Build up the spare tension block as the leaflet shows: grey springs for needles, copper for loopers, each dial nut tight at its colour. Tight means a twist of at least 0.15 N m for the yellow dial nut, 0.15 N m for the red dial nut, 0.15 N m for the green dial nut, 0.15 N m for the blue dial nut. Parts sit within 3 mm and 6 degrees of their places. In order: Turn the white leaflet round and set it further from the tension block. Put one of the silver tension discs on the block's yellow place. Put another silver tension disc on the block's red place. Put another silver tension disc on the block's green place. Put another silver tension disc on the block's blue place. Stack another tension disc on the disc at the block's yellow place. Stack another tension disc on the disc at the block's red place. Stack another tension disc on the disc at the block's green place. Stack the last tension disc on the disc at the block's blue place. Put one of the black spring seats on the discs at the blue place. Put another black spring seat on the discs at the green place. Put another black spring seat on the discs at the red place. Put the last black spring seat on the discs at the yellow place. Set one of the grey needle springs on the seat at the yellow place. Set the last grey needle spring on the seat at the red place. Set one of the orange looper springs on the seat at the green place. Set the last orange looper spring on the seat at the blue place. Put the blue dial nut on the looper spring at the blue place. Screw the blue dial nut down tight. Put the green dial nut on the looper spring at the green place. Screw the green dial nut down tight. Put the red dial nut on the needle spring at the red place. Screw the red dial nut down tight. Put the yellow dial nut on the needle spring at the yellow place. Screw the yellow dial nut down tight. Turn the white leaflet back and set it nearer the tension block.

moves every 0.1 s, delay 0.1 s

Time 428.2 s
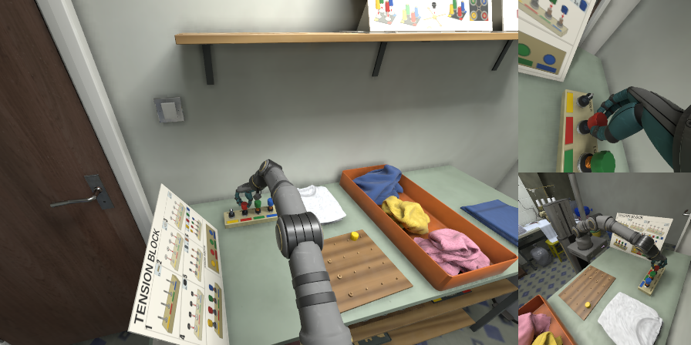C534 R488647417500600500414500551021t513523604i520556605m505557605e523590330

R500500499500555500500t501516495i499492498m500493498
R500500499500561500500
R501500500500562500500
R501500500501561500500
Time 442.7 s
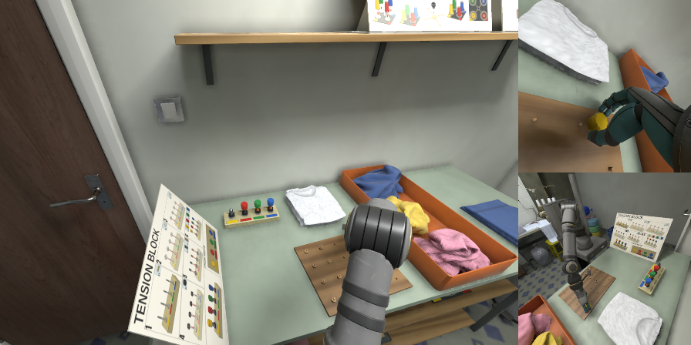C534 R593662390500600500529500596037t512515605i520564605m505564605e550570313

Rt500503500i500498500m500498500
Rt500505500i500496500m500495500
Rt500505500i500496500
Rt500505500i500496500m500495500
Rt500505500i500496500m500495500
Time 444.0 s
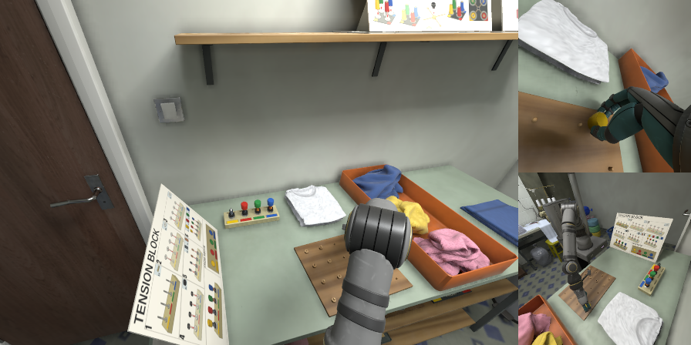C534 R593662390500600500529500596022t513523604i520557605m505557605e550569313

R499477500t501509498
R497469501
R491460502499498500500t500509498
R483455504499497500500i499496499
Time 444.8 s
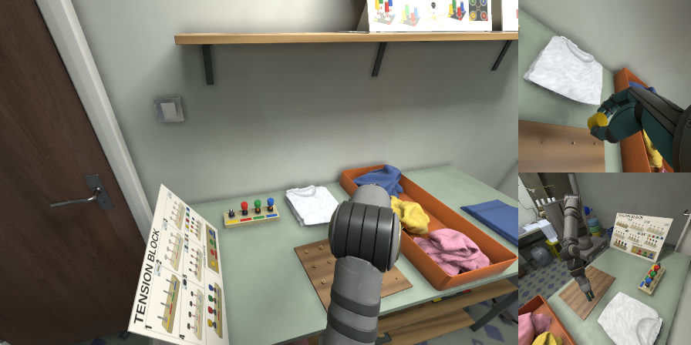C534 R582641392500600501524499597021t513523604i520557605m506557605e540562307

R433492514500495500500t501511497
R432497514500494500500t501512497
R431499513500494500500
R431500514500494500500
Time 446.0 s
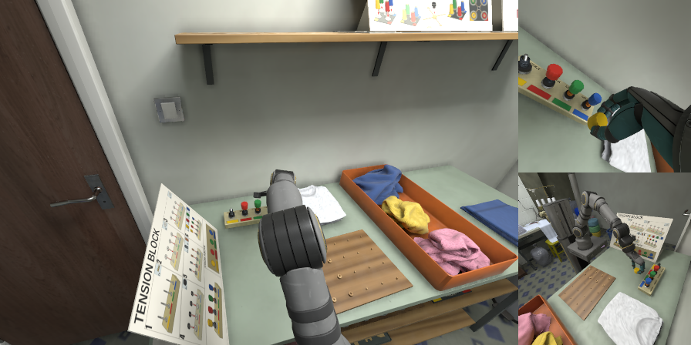C534 R515638406500600500506500600021t513523604i520557605m506557605e514564306

R432500514500495500500
R433500513501494500500
R436500512501495501500
R441500511500495501500
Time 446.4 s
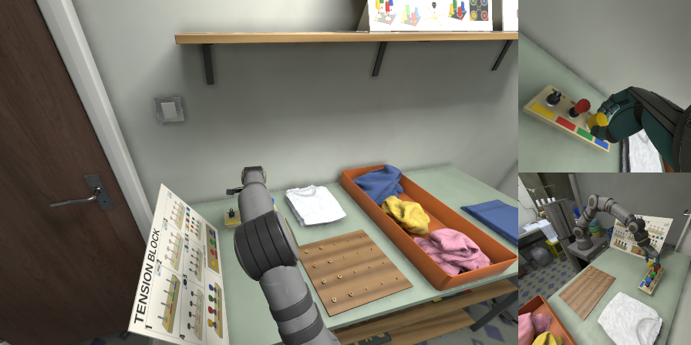C534 R493638411500600500500500600021t513523604i520557605m506557605e505570309

R449501510500496501500m499493497
R459503508
R473508505
R485512503
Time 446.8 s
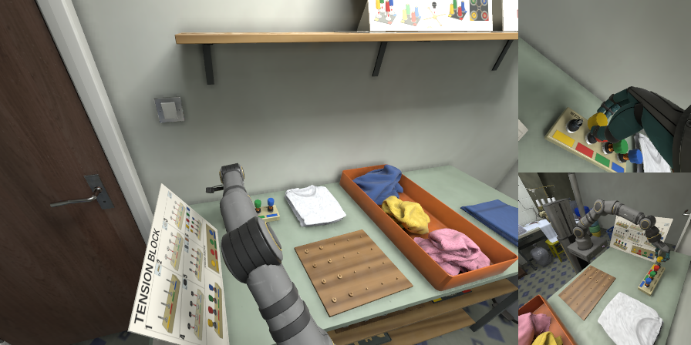C534 R476638414500600500496500600021t513523604i520557605m505556605e499578312

hold
R499505501
hold
R501501500
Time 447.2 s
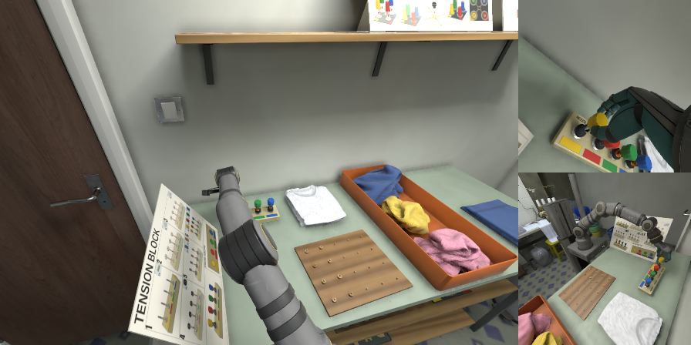C534 R474641415500600500496500600021t513523604i520557605m505556605e497581314

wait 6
R501499500
hold
hold
R502501500
R503503499
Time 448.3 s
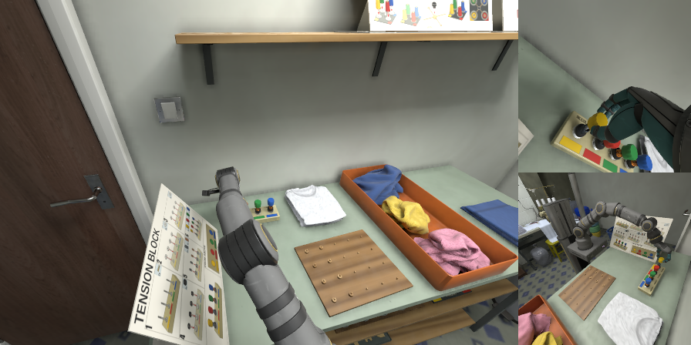C534 R474641414500600500496500600021t513523604i520557605m505556605e497581313

R503504499
R502505499
R501504500
R500504500
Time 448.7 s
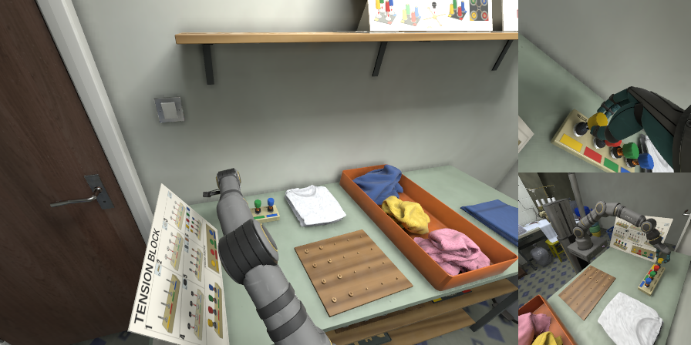C534 R475643414500600500496500600021t513523604i520557605m505556605e497580313

R500503500
hold
R501502500
hold
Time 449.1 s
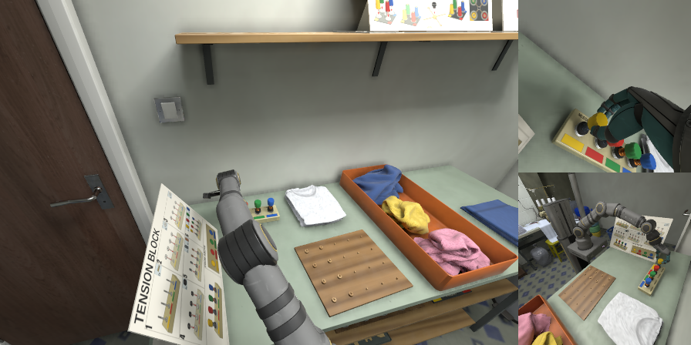C534 R474644414500600500496500600021t513523604i520557605m505556605e497581313

R501502501
R501501501
R501501501
R501501500
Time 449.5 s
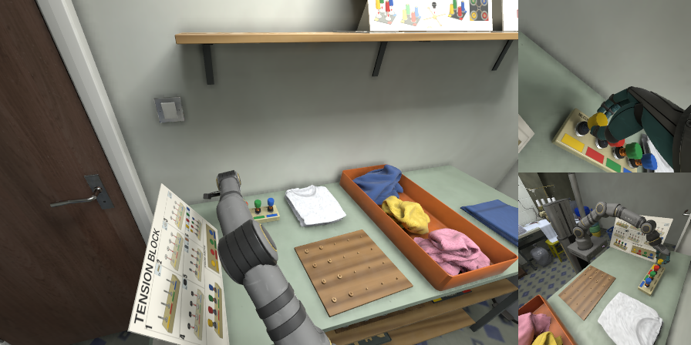C534 R475645414500600500496500600021t513523604i520557605m505556605e497581314

R501502500
R500503500
R500503500
R500503500t500511497i499494498m500494498
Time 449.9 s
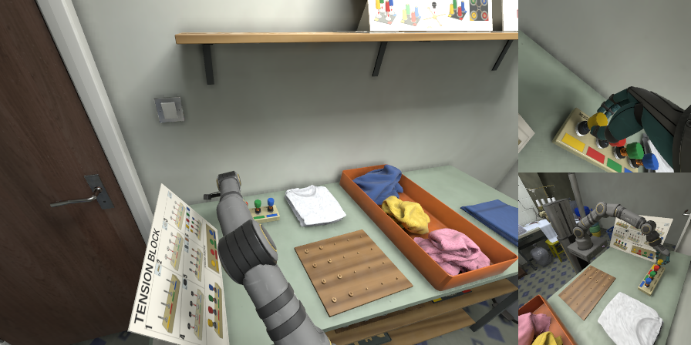C534 R475646414500600500496500600021t513523605i520557605m505556605e497581314

R501502500500502500500
R501501500500505500500
R501501500500511500500
R501501500500518500500
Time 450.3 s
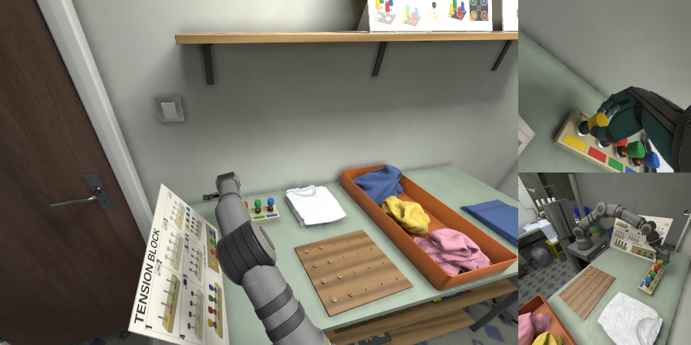C534 R474646414500600500499500600021t512522604i520556605m505556605e496582314

R501500500500527500500
R501500500500535500500
R501500500500543499500
R501500500500545499500
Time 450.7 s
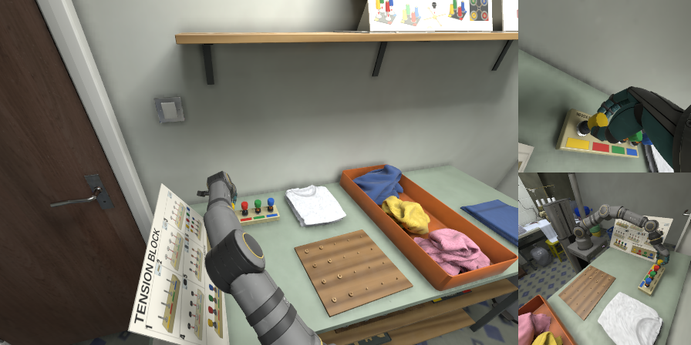C534 R475646414499600500529500596021t512522604i520556605m505556605e491587313

R501501500500534499500
hold
R501500499500507500500
hold
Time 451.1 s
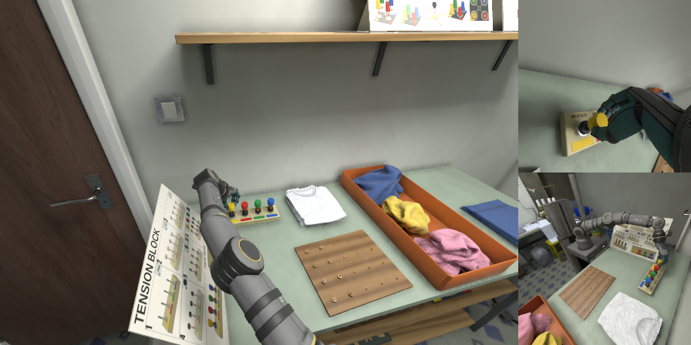C534 R474646414500600500561500579021t512522604i520556605m505556605e491599319

hold
hold
Rt500506499i500498500m500497499
R501499500500496500500t499500500i500499500m500499500
R501498500500482500500t500499500i500501500m500501500
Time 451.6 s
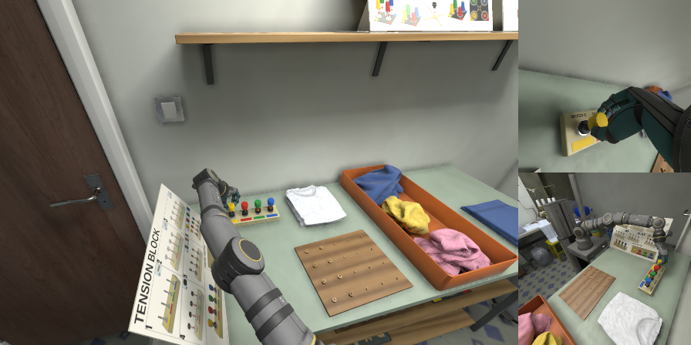C534 R475646414500600500562500579022t512522605i520557605m505557605e491600319

R501499500501465500500t500498500i500502500m500502500
R501499499502451500500t500498500i500503500m500503500
R502500499502443500500i500502500m500502500
R502501499503439500500i500499500
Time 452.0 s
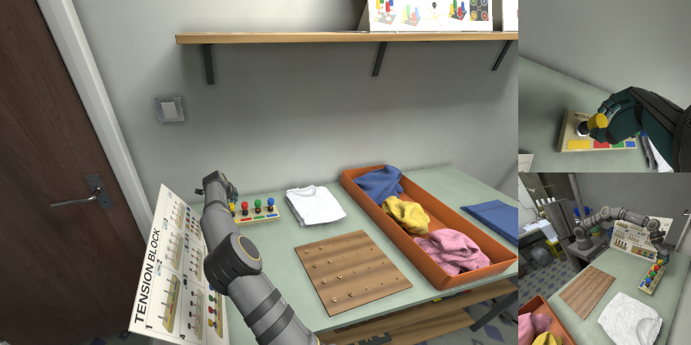C534 R475646415500600501527500596027t512519605i520559605m505559605e490590314

R501500499503437500500t500499500i500499500e556466516
R500498500504436501500i500501500
R500496500503435502500i500501500
R501494502503435503500
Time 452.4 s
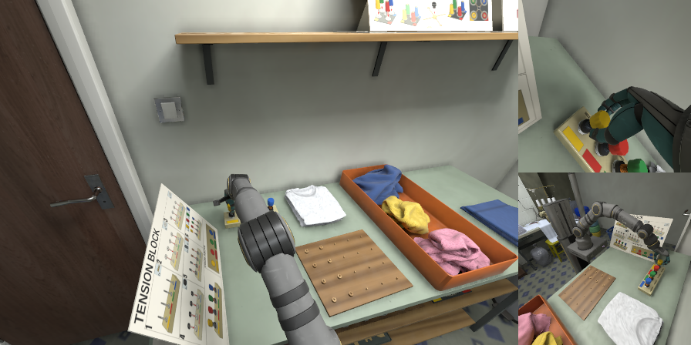C534 R475648414500600502458498591029t512518605i520560605m505560605e505578317

R501493503503435504500i500499500
R503494502502448505500
R504497502501468504500i500500501
Rt501501500i500501500
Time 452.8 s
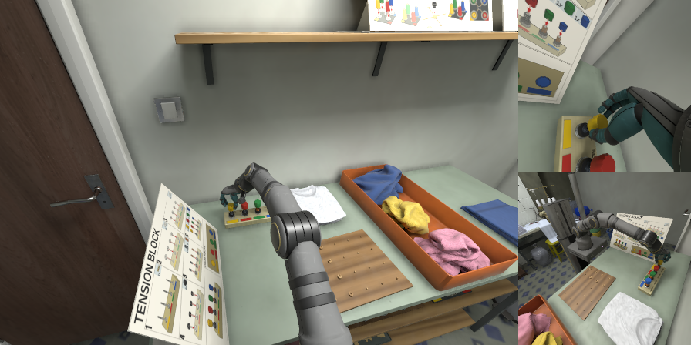C534 R474646414495600503411494545029t512518605i520559605m505560605e520587328

hold
hold
hold
R501499500500499500500t500504500i500497500m500497500
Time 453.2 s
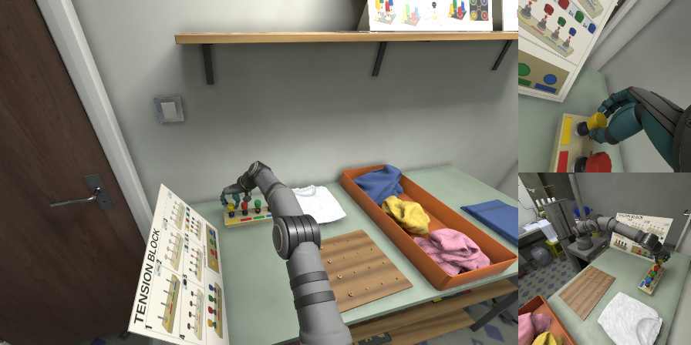C534 R474646414494600503408493539029t513518605i520560605m505560605e522592330

R501499500500498500500t500506500i500496500m500495500
R501499500500497500500t500506500i500496500
R500499500500497500500t500501500i500496500m501500500
R500500500500497500500t500506498i500498499m500498499
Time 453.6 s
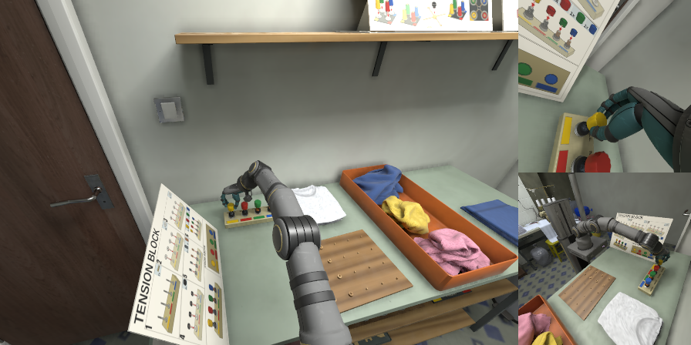C534 R475646414494600503407493537023t513521605i520557605m505557606e522592331

R500500500500500500500t501513496i499496499m500494498
R500500500500514500500t501518494i499493498m499492497
R500499499500530500500t501517495
R500499499500544500500t501517495
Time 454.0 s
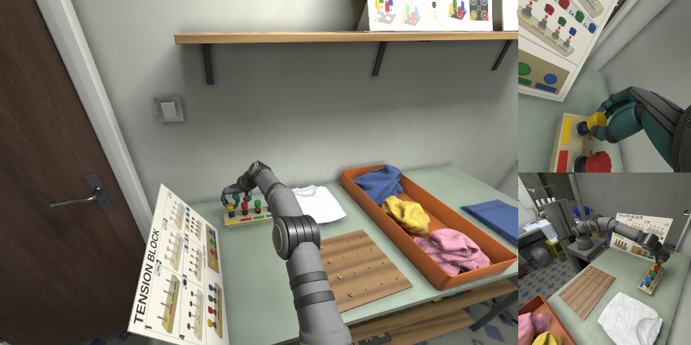C534 R474646414494600503409493542021t513522604i520556605m505556605e521592330

R500500499500551500500
R500500499500553500500e460469466
R500500499500553500500
R500500500501552500500
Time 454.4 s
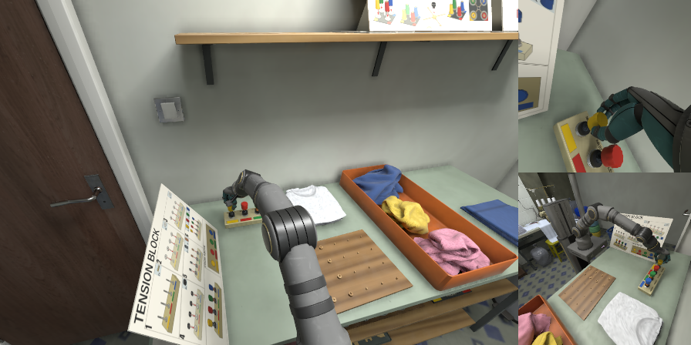C534 R474646414497600505445494583020t512523604i520556605m505556605e515578321

R500499500501552500500
R500499501501552500500
R500498501501553500500
R499498501502553499500
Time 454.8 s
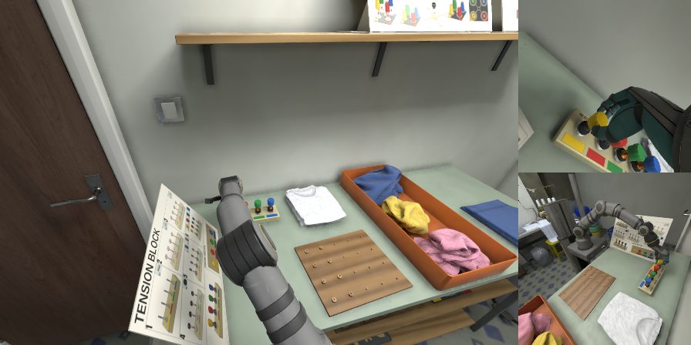C534 R475646414499600505492495600020t512523604i521557605m505556605e497580312

R499498501502551499500
R499498501502549499500
R500498501501540499500
R501499500501525499500t504517495i498493498
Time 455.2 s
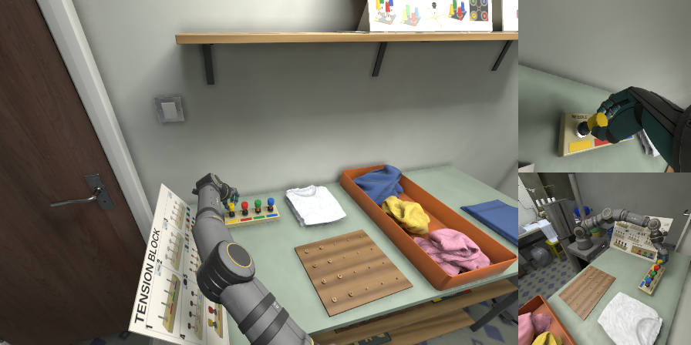C534 R475646414503600505553494584020t511523604i520556605m505556605e486594313

R501499500501512499500
hold
hold
hold
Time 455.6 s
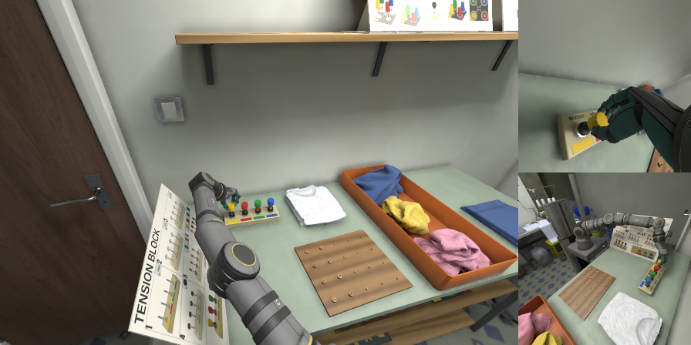C534 R474646414505600505566493575020t512523604i520556605m504556605e489602318

R501499500500499500500t503512497i499494499m500494498
R501499500500496500500t501504499i500498499m500498499
R501498501500483500500t500499500i500501500m500501500
R501499501500469500500t500499500i500501500m500502500
R502499500500456500500t500499500i500502500m500502500
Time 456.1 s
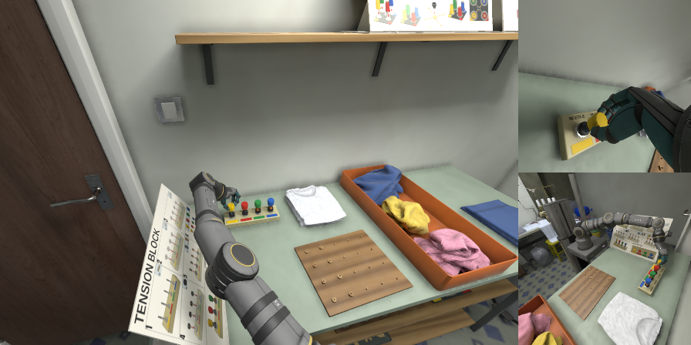C534 R474646414504600505562493578023t512521605i520557605m504557605e488600316

R503501499500446500500t500499500i500503500m500503500
R503502498500439500500i500501500m500501500
R502502498500435500500m500501500
R500499499501434500500t500499500e573470528
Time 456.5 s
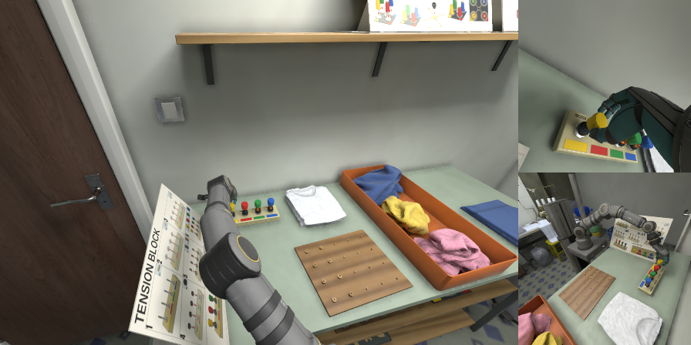C534 R475647414501600505511495599027t512519605i520559605m504559605e491584311

R499495501501433501500
R499492502502434502500
R500492503501435503500
R502493503501442503500
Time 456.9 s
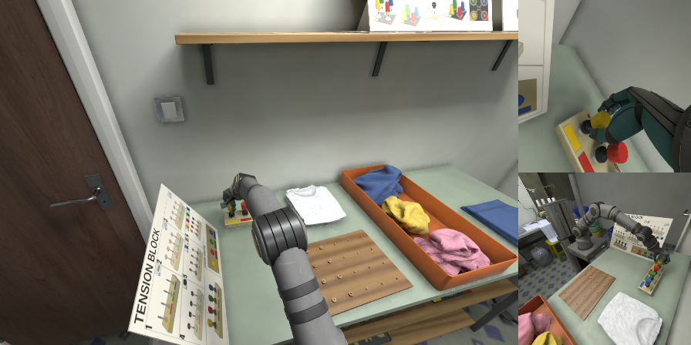C534 R474648414499600504441496580028t512518605i520559605m504560605e513578321

R504496502500459503500i500501500m501500500
hold
hold
hold
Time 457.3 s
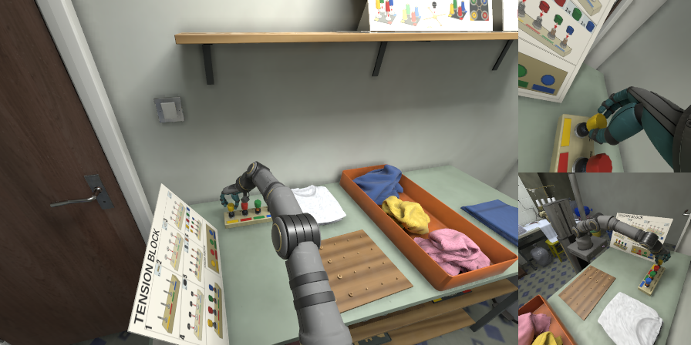C534 R474646414495600503409494542029t512518605i520559605m505560605e521591330

hold
Rt500502500
R501499500500499500500t500507500i500496500m500495500
R501499500500498500500
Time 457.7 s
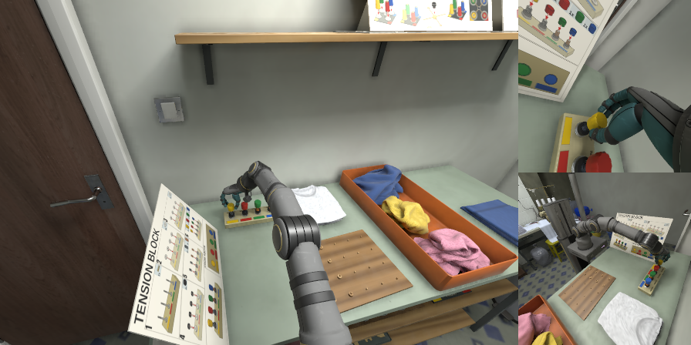C534 R475646414494600503408493538028t512519605i520560605m505560605e521592330

R500499500500497500500t500506500i500496500m500495500
R500500500500497500500t500504499i500499500m500499500
R500500500500497500500t501510497i499497499m500496498
R500500500500500500500t501516495i499494498m500493497
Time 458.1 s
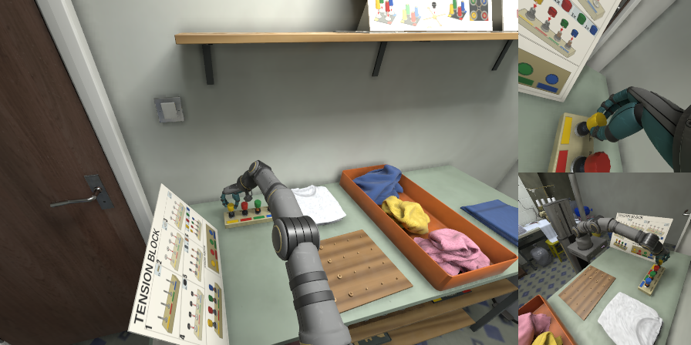C534 R474646414494600503407493536023t512522605i520557605m505557606e521593331

R500500500500514500500t502518494i499493498m500492497
R499499500500531500500i499493498
R500499499500544500500
R500500499500551500500
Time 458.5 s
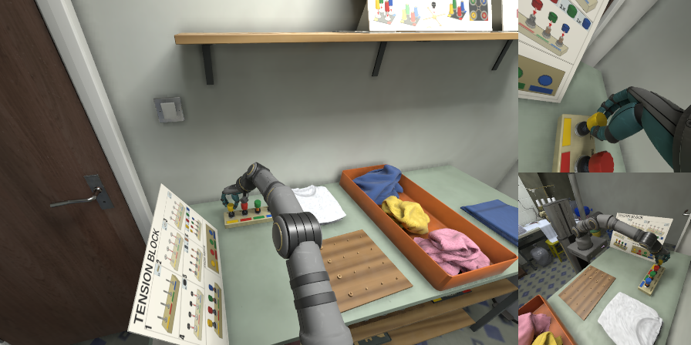C534 R474646414495600503415494552021t513522604i520556605m506556605e521588329

R500500499500553500500
R500500499501553500500
R500500500501553500500e439498467
R500500500501552500500
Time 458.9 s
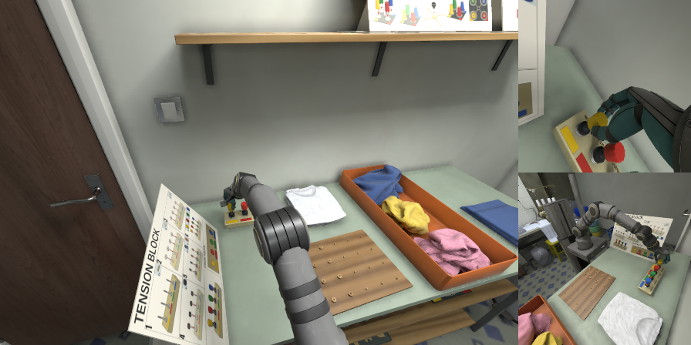C534 R474646414498600505458494590020t512523604i520556605m506556605e511577319

R500499500501552500500
R500498501501553500500
R499498501502553499500
R499498501502551499500
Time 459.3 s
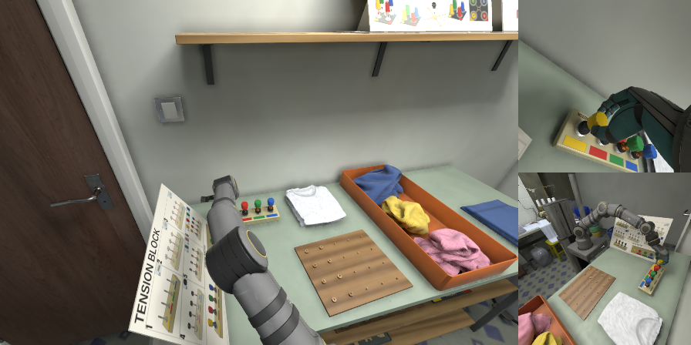C534 R475646414500600505507495600020t513523604i520557605m506556605e492583311

R499498501502549499500
R500499501501540499500
R501499500501525499500
R501499500
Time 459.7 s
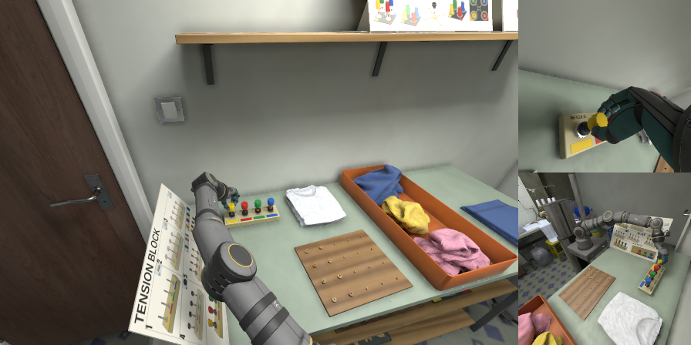C534 R474646414504600505561494579021t511523604i520556605m506556605e487598315

hold
hold
R501499500500501500500
hold
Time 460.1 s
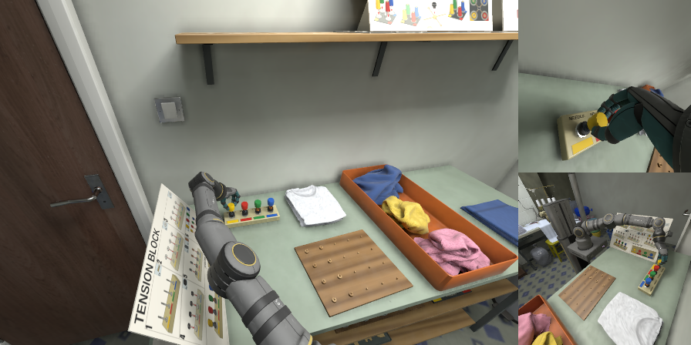C534 R474646414505600505566493575021t511523604i520556605m506556605e489602318

hold
hold
R501499500500499500500t503513497i500495499m499494498
R501499500500496500500t501504499i500498499m500498499
R501498501500483500500t500499500i500501500m500501500
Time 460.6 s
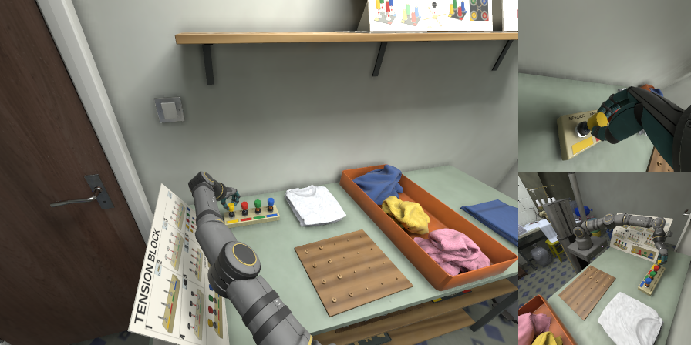C534 R474646414505600505566493575021t512523604i520556605m505556605e489602318

R501499501500469500500t500499500
R501499500500456500500t500499500i500502500m500502500
R503501499500446500500t500499500i500503500m500503500
R503502498500439500500i500501500
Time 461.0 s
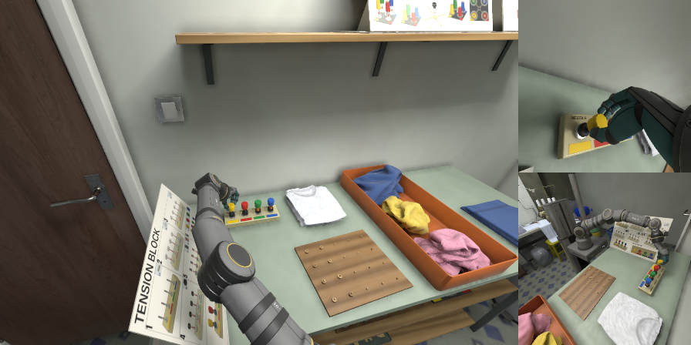C534 R475646415503600506549493587025t512520605i520557605m505557605e486593312

R502502498500435501500t499500499
R500499499501434501500t500499499
R499495501502434501500t500499500e574490534
R499492502502434502500e563513537
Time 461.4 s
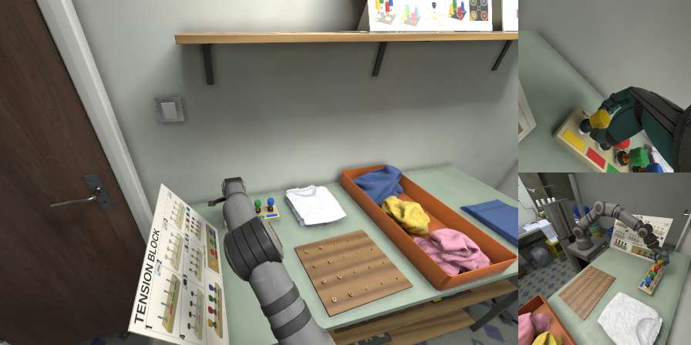C534 R475648414499600504475496597028t512519604i520559605m505560605e502578315

R500492503501434502500
R502494503501441503500
R504496502500459503500t501500500i500501500
hold
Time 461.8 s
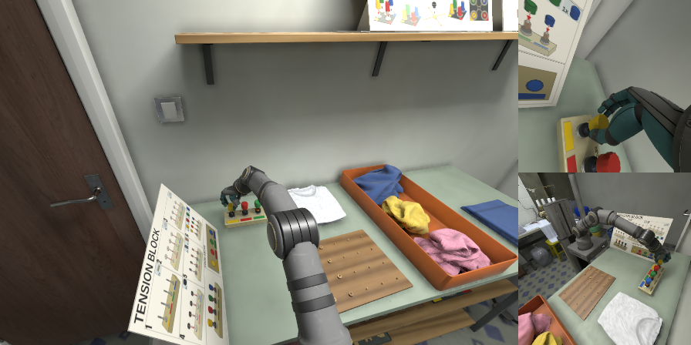C534 R474647414497600504421495562029t512518604i520559605m505560605e519585327

Rt500501500
hold
hold
R501499500500499500500t500501500m500499500
